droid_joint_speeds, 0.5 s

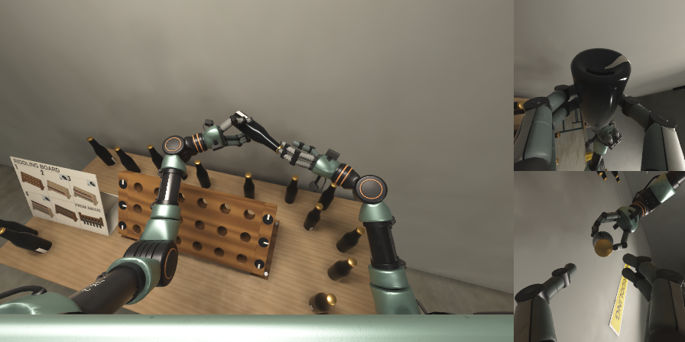R joints -1 12 118 79 -49 -119, 544 -101 457, 65 76 1, -69 58 44, 66, tips 0 -42 145, 12 41 147, -12 41 147. L joints 26 1 80 92 -69 93, 633 26 456, 34 -93 10, -21 3 98, 46, tips 0 31 145, 12 -31 147, -12 -33 147. Torso joints 867. Base. Head 0 52. Camera 131 -1 862, 62 0 -79, 0 -100 0

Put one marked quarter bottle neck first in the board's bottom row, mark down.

[0.08, 0.13, 0.03, -0.58, -0.54, -0.02, 0.41, 0.000, 0.000, 0.000, 0.000, 0.000, 0.000, 0.000, 0.000, 0.000, -0.55, 0.17, 0.37, 0.22, -0.34, -1.13, 0.75, 0.000, 0.000, 0.000, 0.000, 0.000, 0.000, 0.000, 0.000, 0.000, 0.000, 0.000, 0.000, 0.000, 0.00, 0.00]
